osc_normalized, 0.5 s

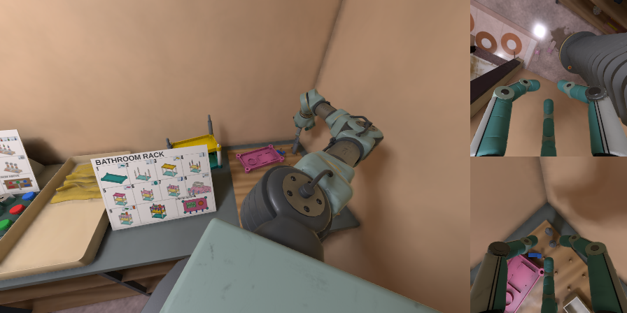R 27 -909 185, 0 -50 -87, -76 56 -32, 41, tips 0 -29 147, 25 14 147, -25 15 147. L 299 323 361, 0 0 -100, 0 -100 0, 34, tips 0 25 146, 21 -12 147, -21 -12 147. Base. Head -67 43. Camera 55 -78 679, 29 -68 -68, -92 -39 0

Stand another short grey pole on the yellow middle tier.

[-0.010, -0.001, -0.082, -0.006, -0.001, -0.013, 0.42, 0.000, 0.000, 0.000, 0.000, 0.000, 0.000, 0.000, 0.000, 0.000, 0.000, 0.000, 0.000, 0.000, 0.000, 0.000, 0.52, 0.000, 0.000, 0.000, 0.000, 0.000, 0.000, 0.000, 0.000, 0.000, 0.000, 0.000, 0.000, 0.000, 0.000]
